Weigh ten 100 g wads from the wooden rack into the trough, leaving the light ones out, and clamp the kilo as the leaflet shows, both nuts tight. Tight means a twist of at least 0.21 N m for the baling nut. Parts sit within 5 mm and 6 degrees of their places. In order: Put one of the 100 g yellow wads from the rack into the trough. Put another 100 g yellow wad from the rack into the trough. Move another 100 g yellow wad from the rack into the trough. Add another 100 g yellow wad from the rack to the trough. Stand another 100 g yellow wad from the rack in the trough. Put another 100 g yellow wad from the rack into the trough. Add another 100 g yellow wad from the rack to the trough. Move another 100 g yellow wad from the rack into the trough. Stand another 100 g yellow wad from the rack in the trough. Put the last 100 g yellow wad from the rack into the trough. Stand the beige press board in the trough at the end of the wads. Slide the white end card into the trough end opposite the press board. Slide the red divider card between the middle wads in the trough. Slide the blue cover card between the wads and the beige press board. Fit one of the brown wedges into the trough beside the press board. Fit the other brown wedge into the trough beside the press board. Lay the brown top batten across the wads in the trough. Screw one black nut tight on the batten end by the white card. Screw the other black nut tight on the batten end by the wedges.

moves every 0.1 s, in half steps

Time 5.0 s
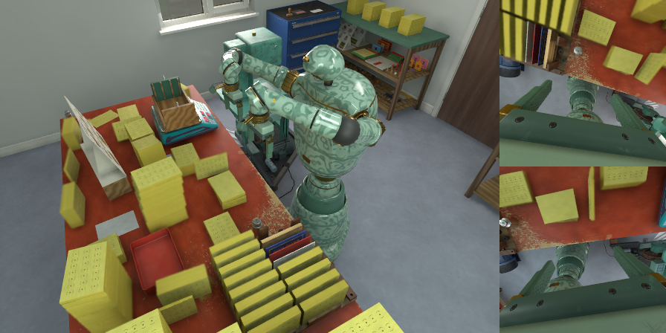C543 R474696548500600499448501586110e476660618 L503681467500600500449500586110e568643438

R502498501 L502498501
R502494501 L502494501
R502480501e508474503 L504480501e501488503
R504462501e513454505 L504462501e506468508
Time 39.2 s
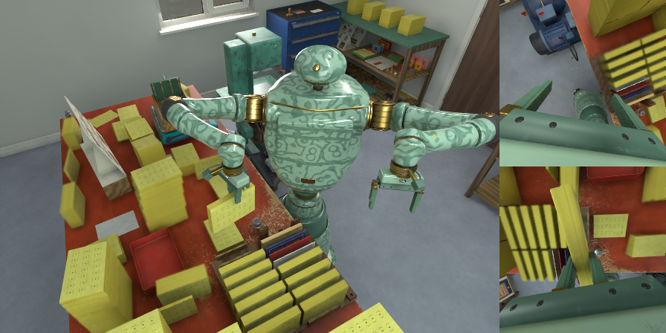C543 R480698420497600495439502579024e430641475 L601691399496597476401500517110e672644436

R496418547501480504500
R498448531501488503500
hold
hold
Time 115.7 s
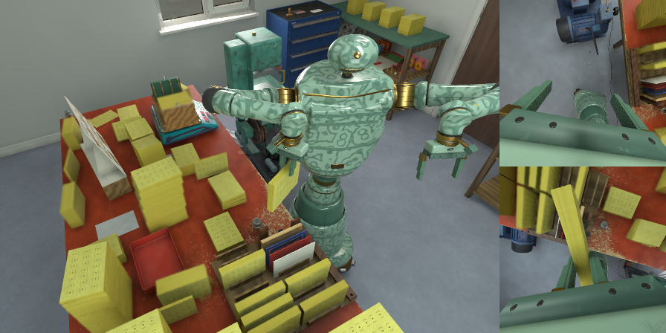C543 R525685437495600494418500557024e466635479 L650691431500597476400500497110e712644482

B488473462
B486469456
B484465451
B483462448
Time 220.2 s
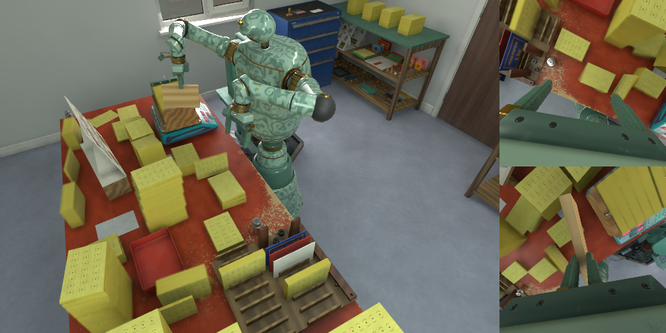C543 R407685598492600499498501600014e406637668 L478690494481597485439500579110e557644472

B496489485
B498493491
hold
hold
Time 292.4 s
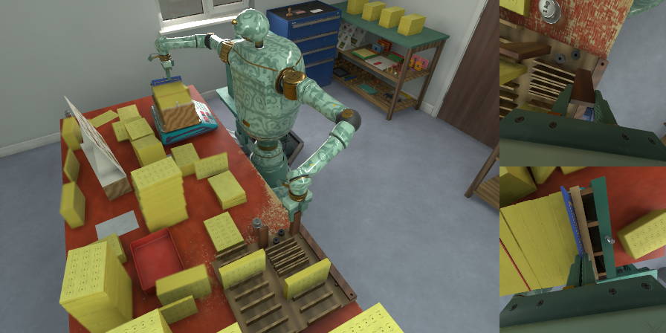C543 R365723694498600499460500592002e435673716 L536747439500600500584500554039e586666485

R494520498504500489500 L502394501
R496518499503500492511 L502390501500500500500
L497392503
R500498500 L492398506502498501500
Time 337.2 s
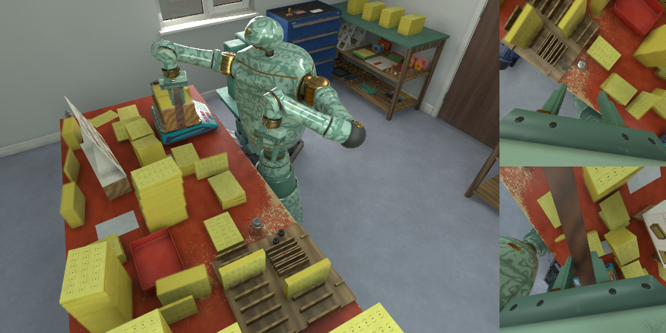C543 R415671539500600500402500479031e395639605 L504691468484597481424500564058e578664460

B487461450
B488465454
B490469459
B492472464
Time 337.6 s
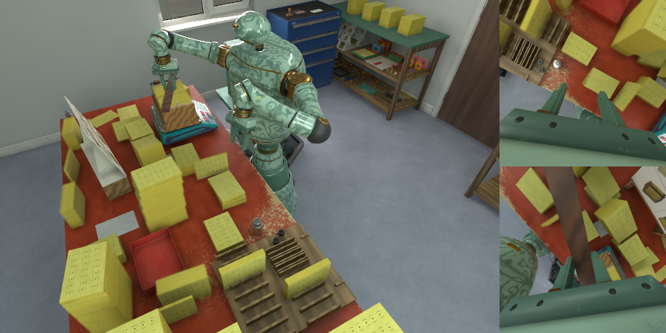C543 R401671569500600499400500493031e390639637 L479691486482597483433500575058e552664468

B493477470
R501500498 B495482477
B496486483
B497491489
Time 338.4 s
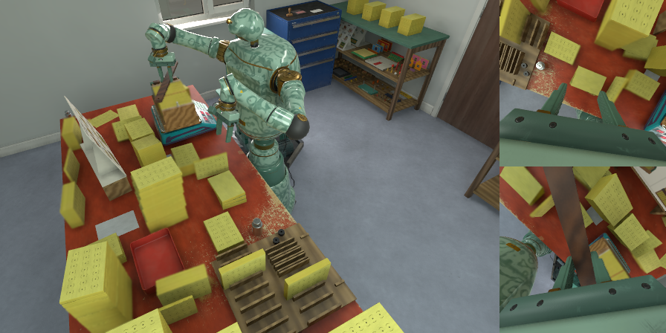C543 R395671587500600500400500501031e390639656 L466691498480597485440500580058e536664474

hold
R490522541500492500500
R480544578500484500500
R476554595501482498500
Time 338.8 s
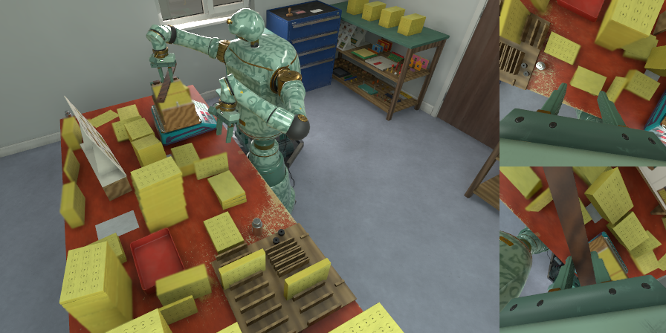C543 R393675593499600500400499497031e390644664 L466691498480597485440500580058e537664474

R475554597501482498500
R476554593500482500500
R477552591502482501500
R476552593502482501500
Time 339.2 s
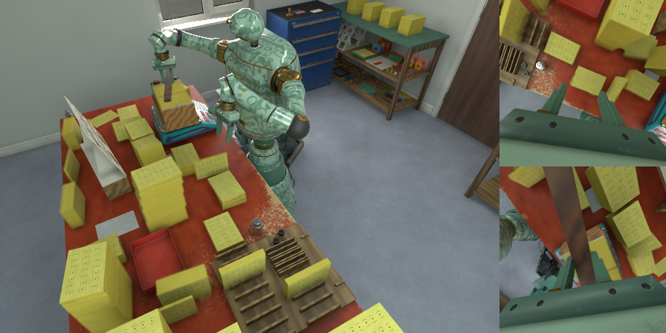C543 R387688615500600499402500481031e395655684 L466691498480597485440500580058e537664474

R476554593500482500500
R476554593500482500500
R476552593502482501500
R478550590502482501500
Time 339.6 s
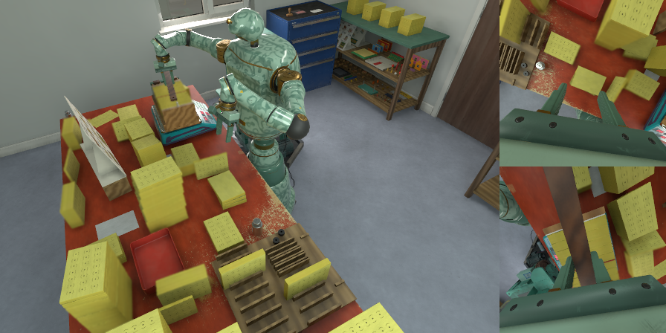C543 R382699633500600499405500470031e407662702 L466691498480597485440500580058e537664474

R478550581500482500500
R483544562
R486538542
R488534528
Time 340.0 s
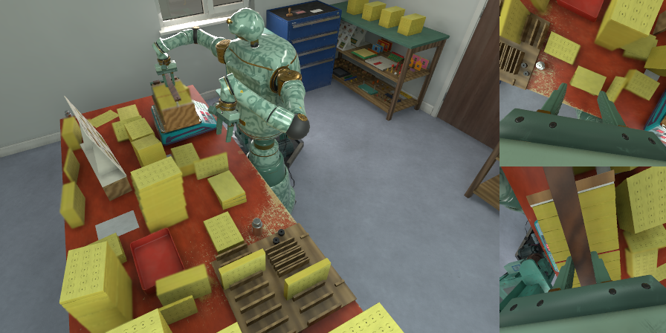C543 R378710650501600500408500461031e416662711 L466691498480597485440500580058e537664474

R493530521
R495516513
R499504504499498502500
hold
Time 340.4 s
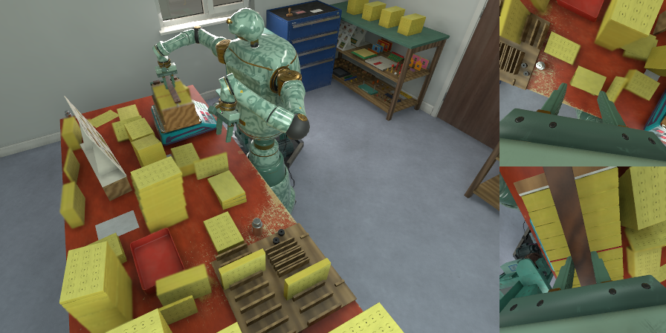C543 R376714653500600500408500461031e418662712 L466691498480597485440500580058e537664474

R502498501500500500500
R499500504
R490506522
R482510540
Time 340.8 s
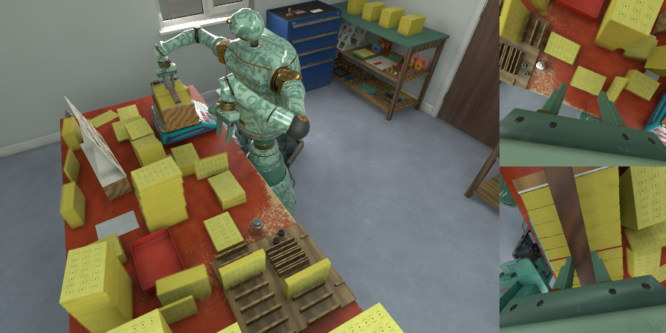C543 R375715655500600500408500460031e419662713 L466691498480597485440500580058e537664474

R481512542502500501500
R484514533
R492514518
R498514506
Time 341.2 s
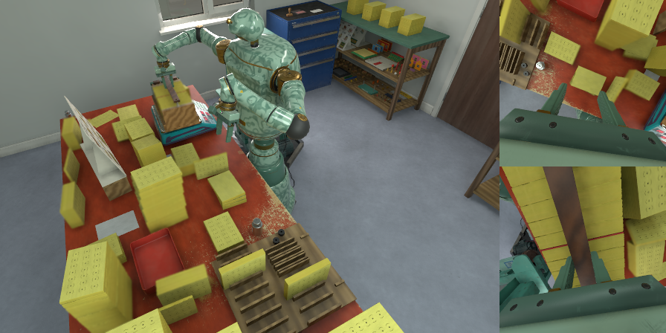C543 R372718662500600500408500460031e422662714 L466691498480597485440500580058e537664474

R502512501
R503512499
hold
R500502500
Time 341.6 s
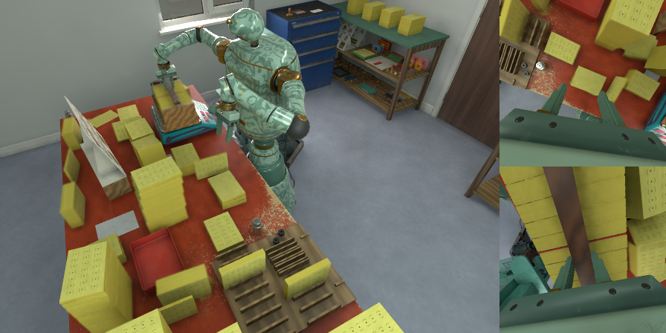C543 R372721662500600500408500460031e422662714 L466691498480597485440500580058e537664474

hold
hold
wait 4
R501498503
hold
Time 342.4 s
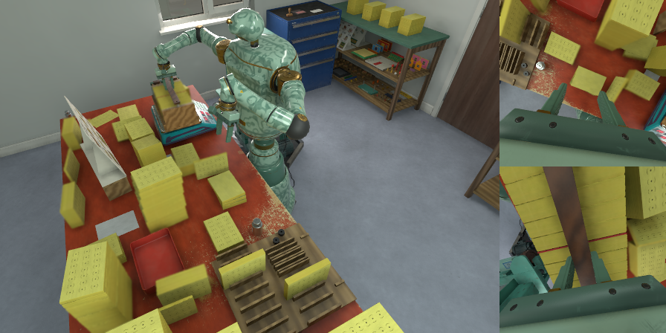C543 R372721662500600500408500460031e422662714 L466691498480597485440500580058e537664474

hold
hold
R500510500
R500520500
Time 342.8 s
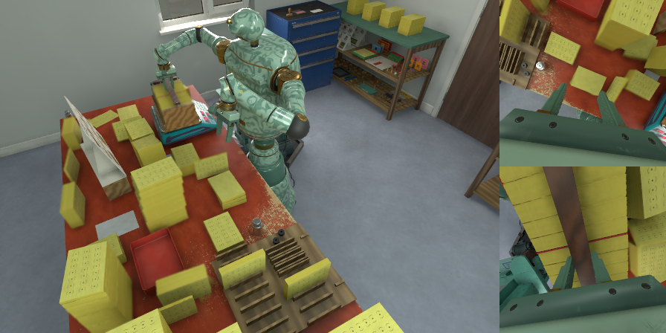C543 R372723662500600500408500460031e422662714 L466691498480597485440500580058e537664474

R500526500
R500524500500500500511
R502514501
hold
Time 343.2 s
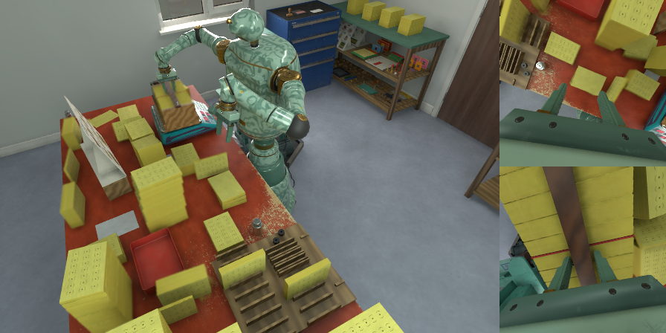C543 R372727662500600501408501460042e421662714 L466691498480597485440500580058e537664474

hold
R500492500
R500456500
R500420500
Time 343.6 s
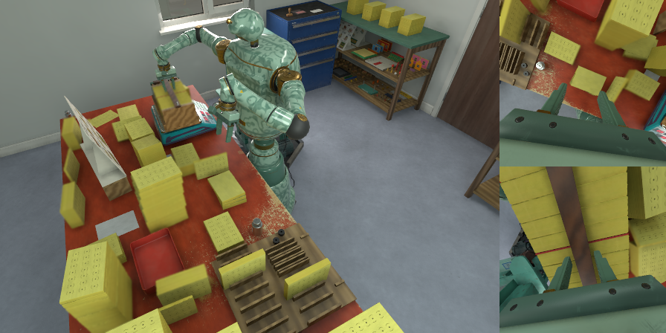C543 R372721662500600500408500460042e422662714 L466691498480597485440500580058e537664474

R503410497
R505418491500502500500e494502498
R506442483497514501500
R509468474497528501500
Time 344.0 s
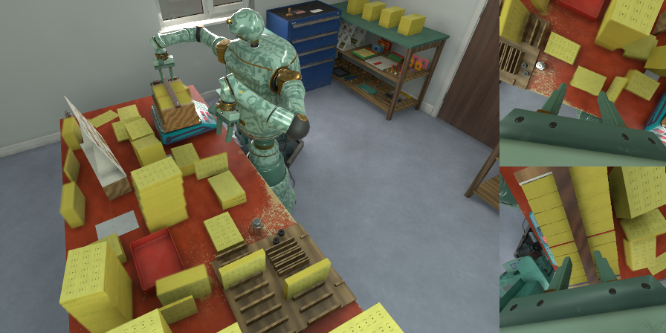C543 R373706659499600499406499467042e421662714 L466691498480597485440500580058e537664474

R514488467496536501500
R516498461495538502500
R516502461495536502500
R516504461495536502500
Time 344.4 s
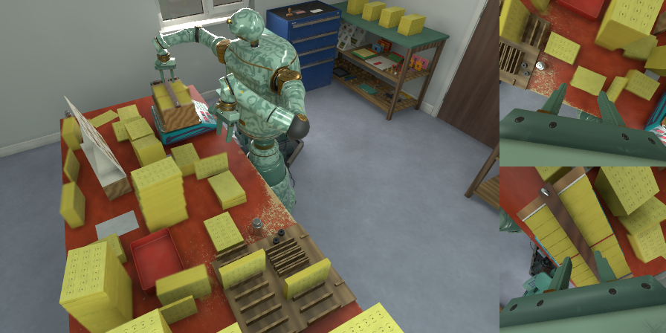C543 R376705651497600496400496494042e419661712 L466691498480597485440500580058e537664474

R516504461495536502500
R516504461495536502500
R516504459495536502500
R516504461495536502500
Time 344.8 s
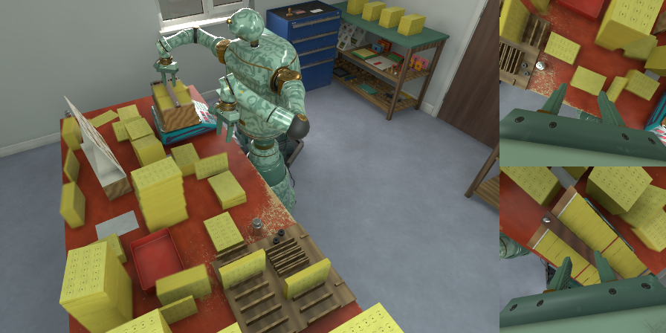C543 R380707642493600494403494522042e416661710 L466691498480597485440500580058e537664474

R516504461495536502500
R516502461495538502500
R516502461495538502500
R515504463494536504500
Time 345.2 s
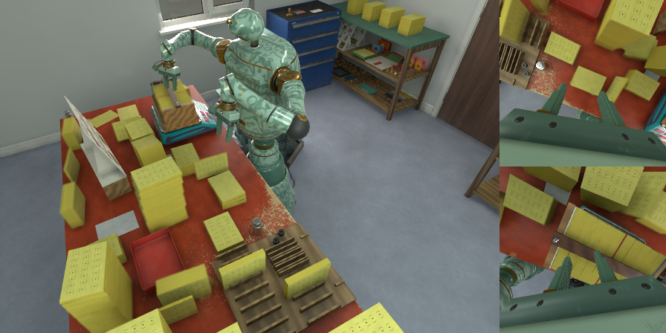C543 R383707634489599494413493548042e411662706 L466691498480597485440500580058e537664474

R516504461494536504500
R516504461495536502500
R516504461495536502500
R515504463495536502500
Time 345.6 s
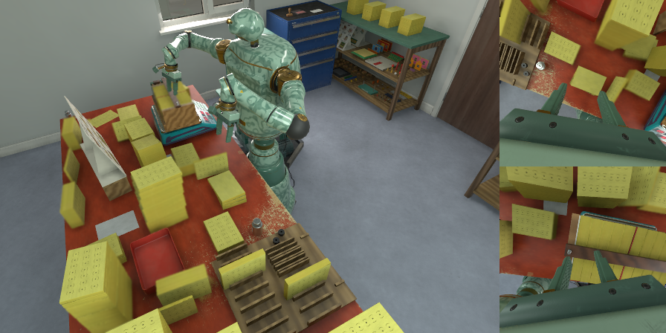C543 R386709625484599494429493570042e405664700 L466691498480597485440500580058e537664474

R517502464495536502500
R515502463495538502500e471498462
R515504463495538502500
R515504463494536504500
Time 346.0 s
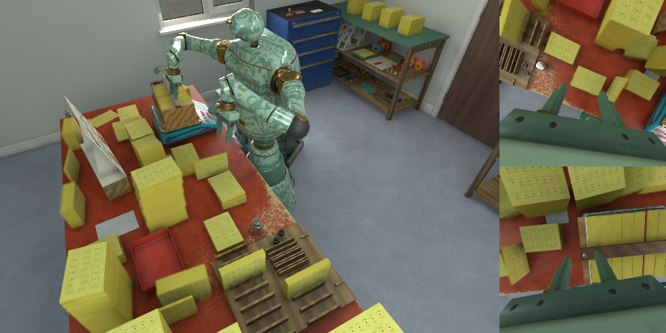C543 R389709617481598495452495587042e399664693 L466691498480597485440500580058e536664474

R517504464495536502500
R515502463495536502500
R516504461495536502500
R516504461494536504500
